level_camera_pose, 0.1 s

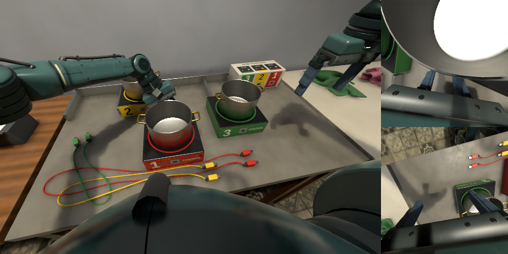R 343 215 326, 0 100 0, -98 0 -20, 110. L -67 393 417, 46 88 -7, -87 44 -24, 40. Base. Head -11 49. Camera 444, 0 75 66, 100 0 0
R586554331500600500402500480110 L483598354546588493413544476040 B500500500 E500500

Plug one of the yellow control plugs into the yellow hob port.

R586553331500600500402500480110 L485599351547588489413543475040 E501500
